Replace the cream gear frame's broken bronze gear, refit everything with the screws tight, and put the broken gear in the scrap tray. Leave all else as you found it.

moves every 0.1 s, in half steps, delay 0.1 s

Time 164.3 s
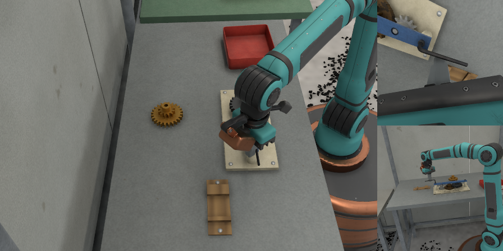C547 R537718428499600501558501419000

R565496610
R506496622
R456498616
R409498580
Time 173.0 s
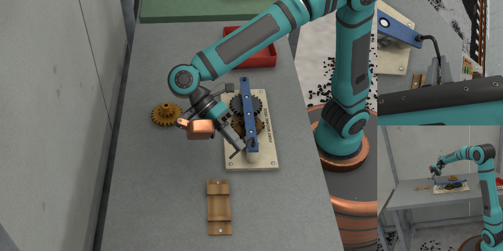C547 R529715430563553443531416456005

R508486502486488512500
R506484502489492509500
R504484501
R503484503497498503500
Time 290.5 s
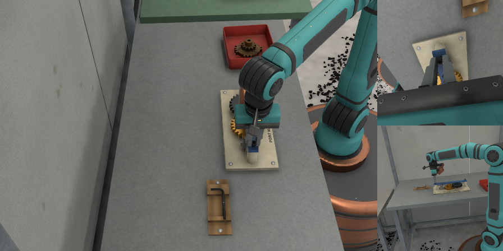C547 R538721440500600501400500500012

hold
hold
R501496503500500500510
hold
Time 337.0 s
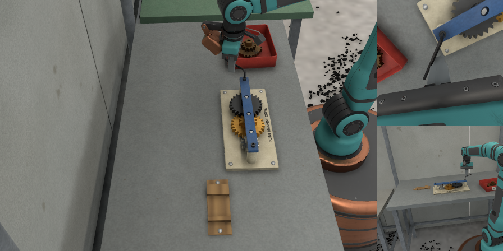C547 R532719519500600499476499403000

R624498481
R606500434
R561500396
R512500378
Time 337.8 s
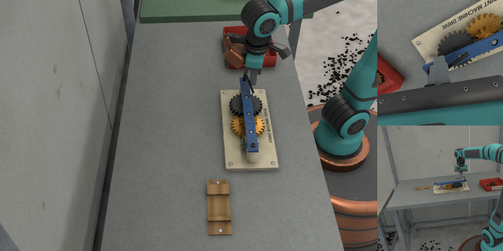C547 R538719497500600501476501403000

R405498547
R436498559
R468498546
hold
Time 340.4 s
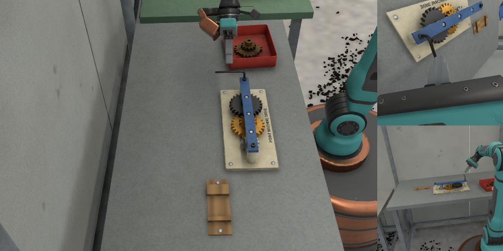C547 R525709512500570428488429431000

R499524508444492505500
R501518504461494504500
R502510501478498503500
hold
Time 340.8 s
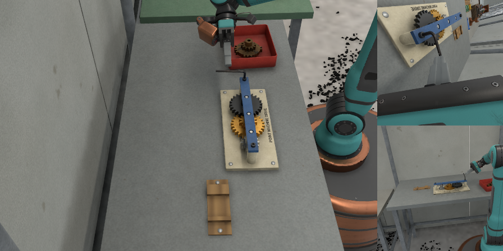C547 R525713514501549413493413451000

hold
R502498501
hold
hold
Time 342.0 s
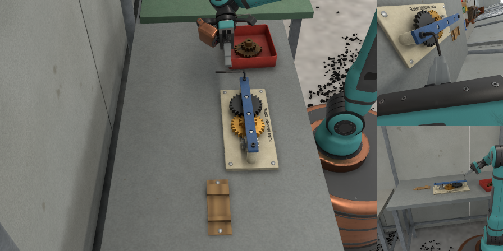C547 R525713514501547412493412453000

hold
hold
hold
hold
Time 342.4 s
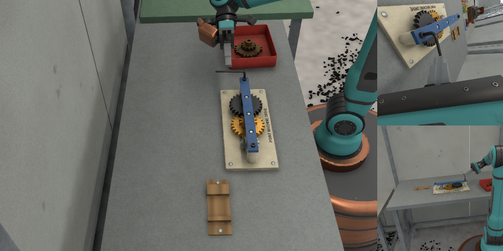C547 R525713514501547412493412453000

hold
hold
hold
hold
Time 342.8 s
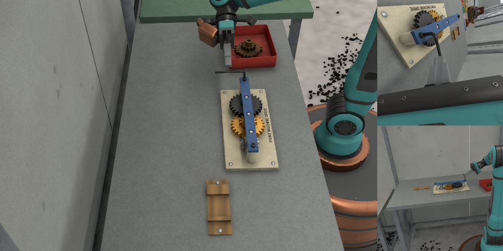C547 R525713514501547412493412453000

R503498499500500500516
R503498499499500502500
R505498497501502504500
R506498494503504509500
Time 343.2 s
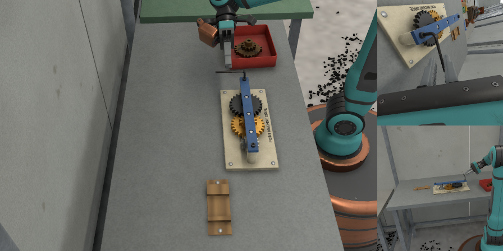C547 R525713513501547412493412453016

R508498490504504514500
R507500485504504514500
R505502485503504511500
R504504482
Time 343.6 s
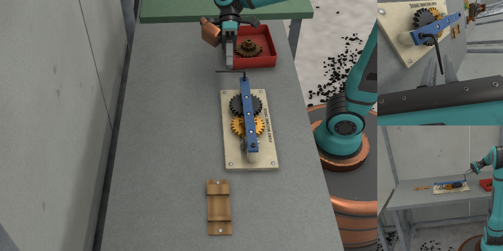C547 R526713512496548413498412452016

R503504484
R502504486
R501504490
hold
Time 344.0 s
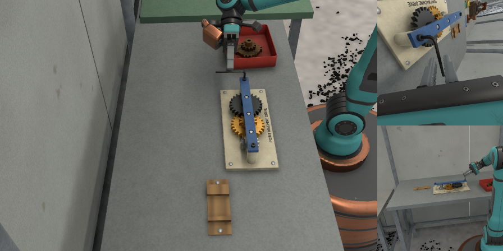C547 R526714509494549413499413451016

hold
hold
hold
hold
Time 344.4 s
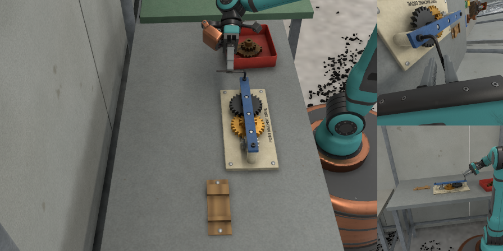C547 R526715509494549413499413451016

R502498501
R502498501500500500484
hold
hold
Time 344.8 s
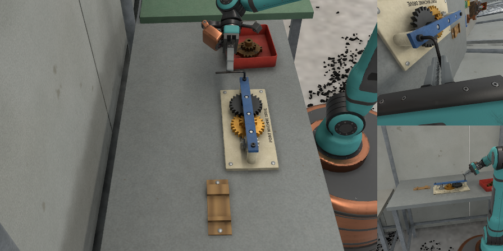C547 R526715509494549413499413451005

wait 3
R502498501501502503500
R502498501501504503500
R503498505501512503500
R502498507501518503500
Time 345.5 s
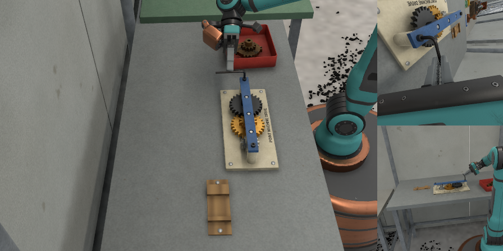C547 R526715509493549413499413451005

R503498511501528503500
R504498514501532503500
R506496515502536501500
R506498515500538500500
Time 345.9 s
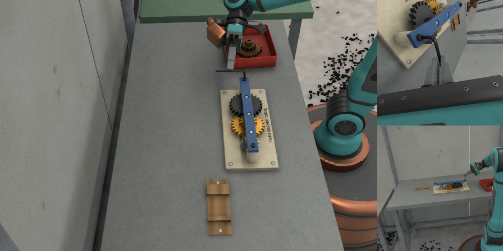C547 R526715511481549415494413451005

R506498515500538500500
R508498515500538500500
R508498515503538499500
R510498516503538499500
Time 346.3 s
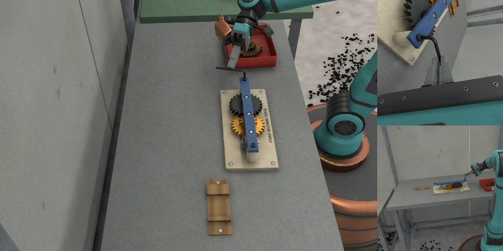C547 R527715513463548421484413454005

R511498516502538501500
R511498516500538500500
R511498512500534500500
hold
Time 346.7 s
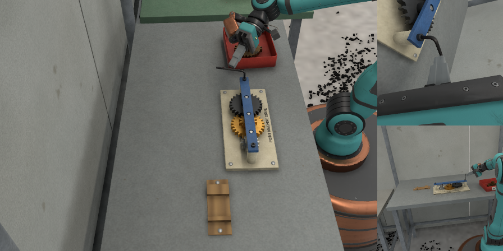C547 R528715515447549431474413458000

hold
hold
R500498500
hold
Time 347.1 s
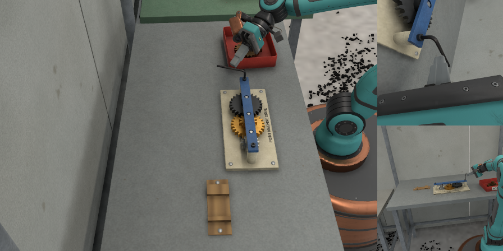C547 R529715516441549436470413461000

R502498501
hold
hold
hold
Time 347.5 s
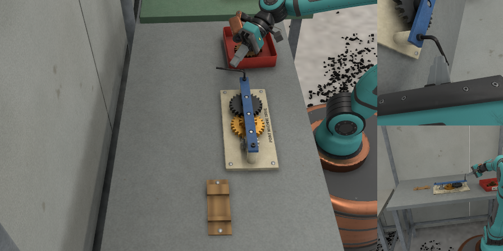C547 R529715516441549436470413461000

hold
hold
hold
hold
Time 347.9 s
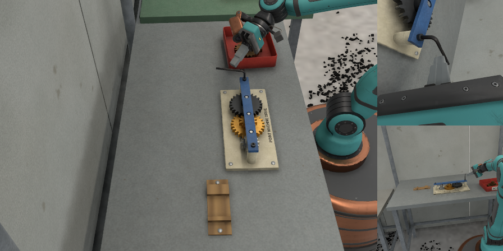C547 R529715516441549436470413461000

hold
hold
hold
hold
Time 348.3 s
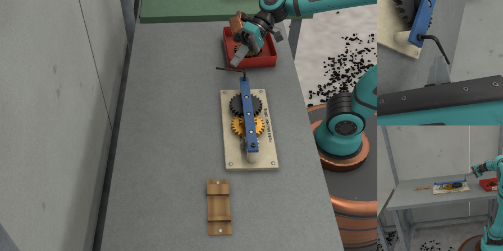C547 R529715516441549436470413461000

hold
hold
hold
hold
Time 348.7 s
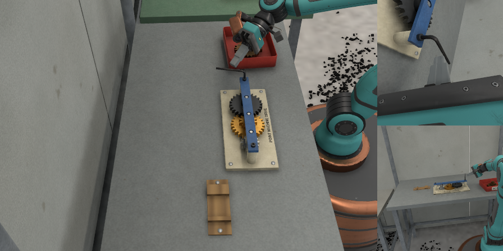C547 R529715516441549436470413461000

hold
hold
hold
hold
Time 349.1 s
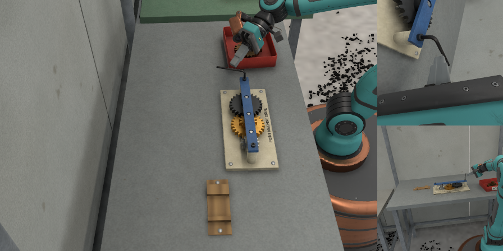C547 R529715516441549436470413461000

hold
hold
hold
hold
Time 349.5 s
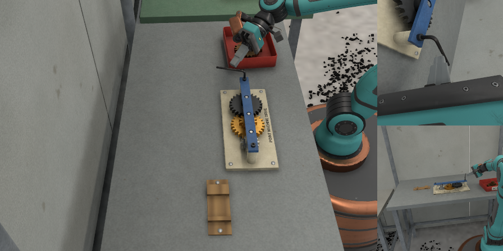C547 R529715516441549436470413461000

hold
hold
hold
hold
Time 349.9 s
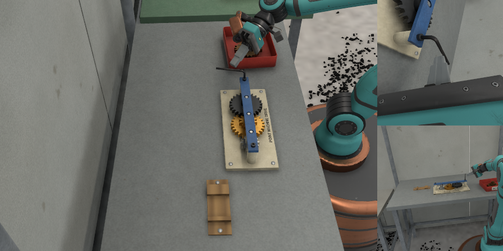C547 R529715516441549436470413461000

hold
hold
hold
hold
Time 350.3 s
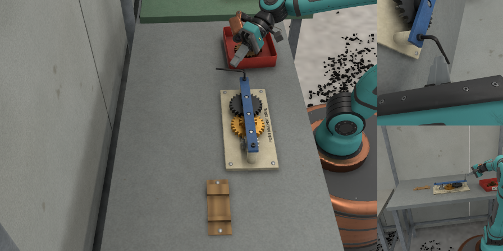C547 R529715516441549436470413461000

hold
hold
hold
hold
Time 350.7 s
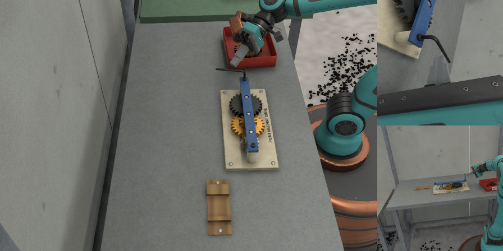C547 R529715516441549436470413461000

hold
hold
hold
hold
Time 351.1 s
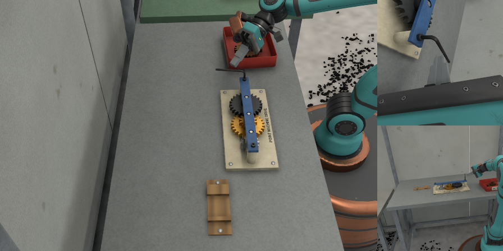C547 R529715516441549436470413461000

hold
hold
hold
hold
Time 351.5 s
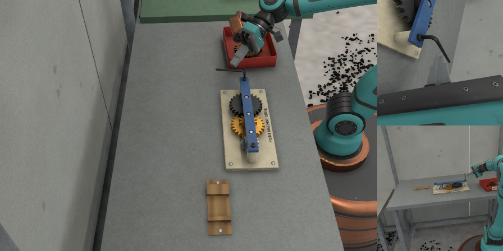C547 R529715516441549436470413461000

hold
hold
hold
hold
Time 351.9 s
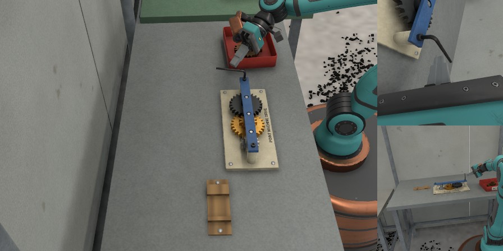C547 R529715516441549436470413461000

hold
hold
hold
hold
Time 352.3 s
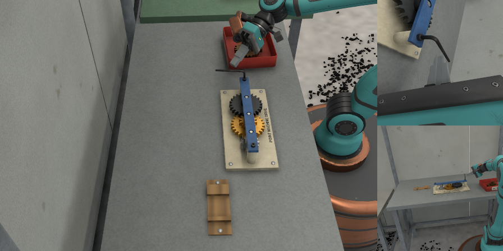C547 R529715516441549436470413461000

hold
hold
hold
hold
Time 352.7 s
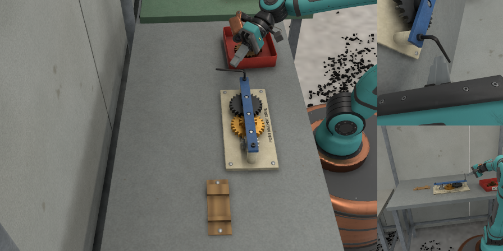C547 R529715516441549436470413461000

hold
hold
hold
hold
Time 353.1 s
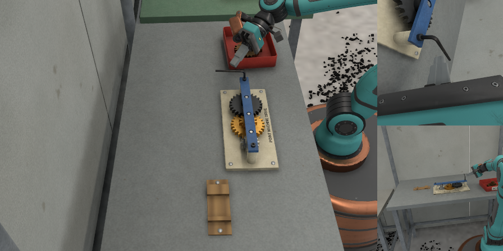C547 R529715516441549436470413461000

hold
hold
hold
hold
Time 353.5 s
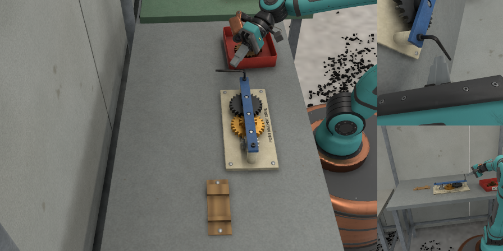C547 R529715516441549436470413461000

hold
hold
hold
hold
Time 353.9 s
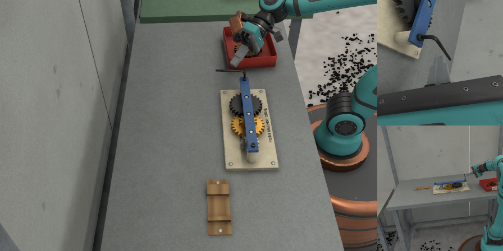C547 R529715516441549436470413461000

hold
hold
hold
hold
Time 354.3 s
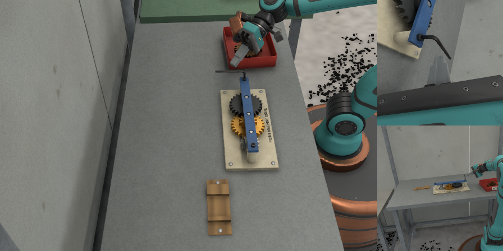C547 R529715516441549436470413461000

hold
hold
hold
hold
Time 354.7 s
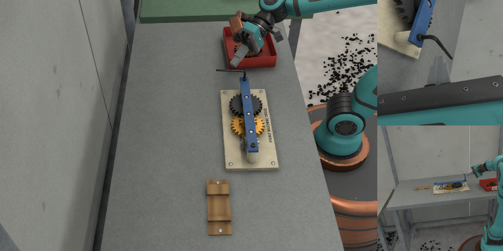C547 R529715516441549436470413461000

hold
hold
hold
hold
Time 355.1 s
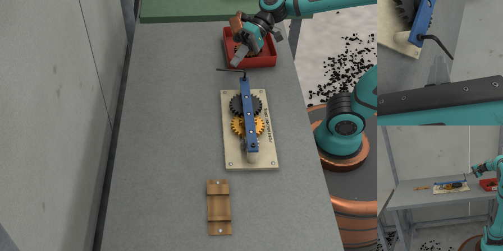C547 R529715516441549436470413461000

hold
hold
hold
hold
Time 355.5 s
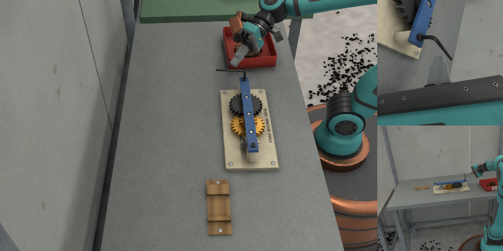C547 R529715516441549436470413461000

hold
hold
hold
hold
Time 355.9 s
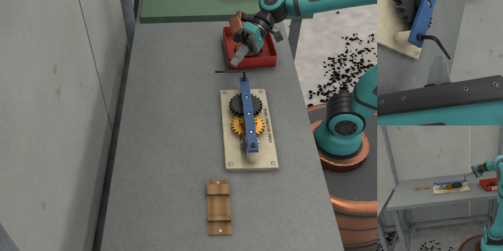C547 R529715516441549436470413461000

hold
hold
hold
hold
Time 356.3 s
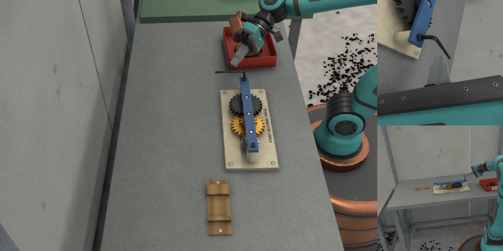C547 R529715516441549436470413461000

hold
R501498498500494500516
R499498496501488498500
R496498492502474494500
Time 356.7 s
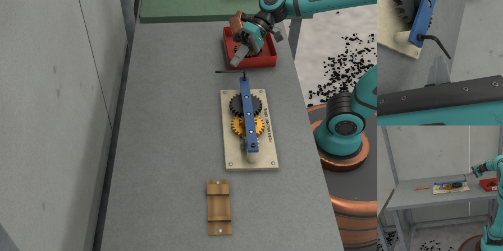C547 R529715516441549435471413460003

R495498488501462492500
R492498487499450491500
R492496485499442491500
R492496487497440491500
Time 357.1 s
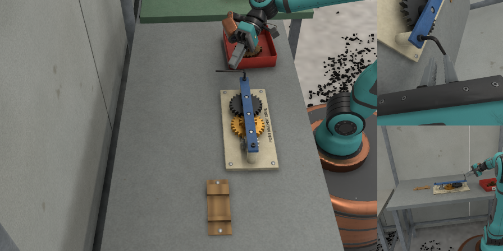C547 R528715514459552425476414454016

R492496485496440492500
R494498485494448494500
R497500484496460494500
R499502483497474497500
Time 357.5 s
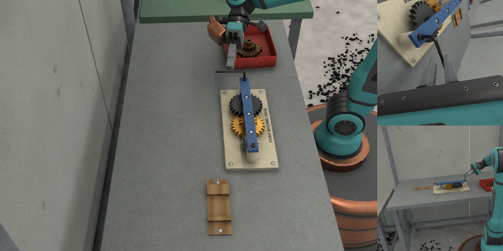C547 R526714512487551415488414450016

R502504482
R501504485
R501504490
hold
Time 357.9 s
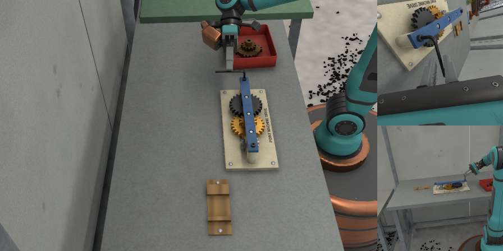C547 R526715509494551414491414450016

R501500496
hold
hold
hold
R502498501500500500484
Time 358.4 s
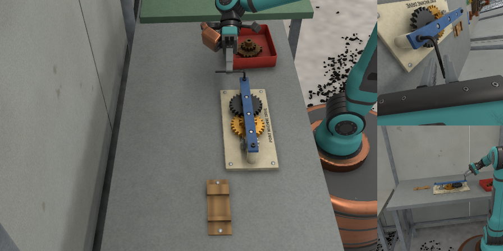C547 R526716509495551414491414450016

hold
hold
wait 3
R503496499501500503500
R502496501501502504500
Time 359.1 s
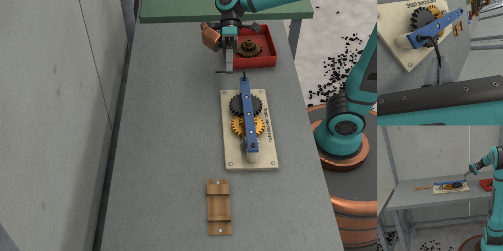C547 R526716509494551414491414450005

R503494503502508507500
R503494505503514509500
R504496508504522508500
R503496511503530505500
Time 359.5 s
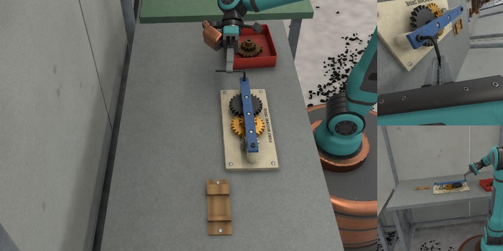C547 R526715509490551415492414450005

R504498514501534503500
R505498516501536503500
R505498516500536500500
R505498516500536500500
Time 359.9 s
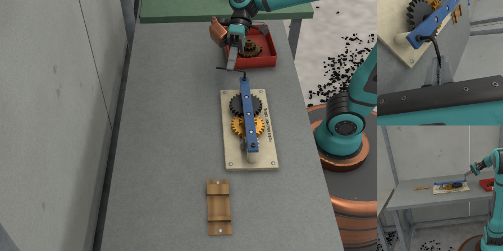C547 R526715511472551419484414451005

R508498515501536498500
R508498515503538499500
R510498516501538498500
R511498516501538498500
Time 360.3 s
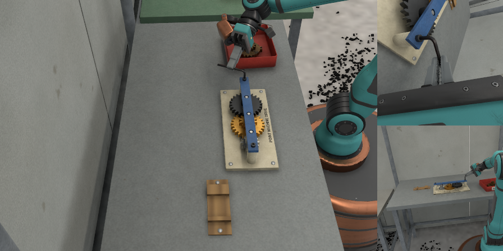C547 R527715513455551427475414455005

R511498516501536498500
R512498514501532498500
R511498512501524498500
R510498509499518497500
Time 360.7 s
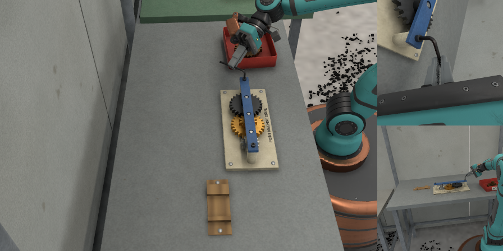C547 R528715515443551436468414460005

hold
hold
hold
hold
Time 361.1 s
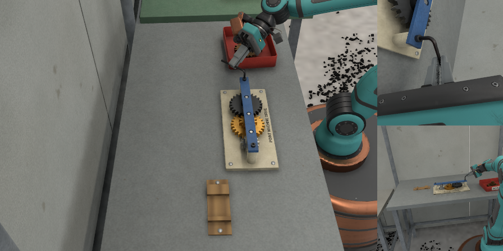C547 R528715516438551440465414463005

R503498503501496498500
R502498501501492498500
R501498498501484498500
R499496496501480498500
R499492496499482497500
